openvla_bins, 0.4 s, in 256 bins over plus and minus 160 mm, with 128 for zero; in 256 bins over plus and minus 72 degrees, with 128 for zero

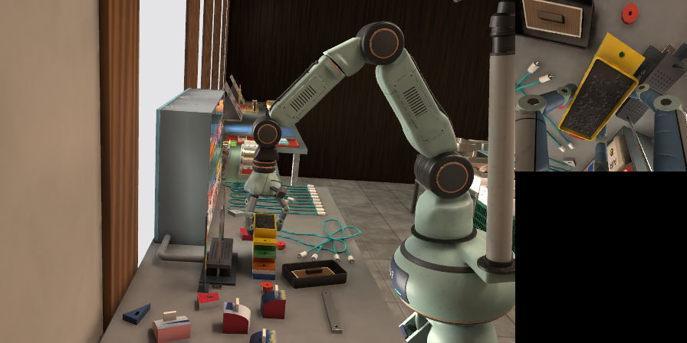R 7 142 1312, -6 97 24, -100 -6 -2, 77, tips 0 -47 147, 40 24 147, -40 24 147. Base. Camera 577, 7 -97 -25

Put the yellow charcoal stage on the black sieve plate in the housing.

128 127 128 128 128 128 102 128 130 127 124 125 126 131 125 126 128 128 128
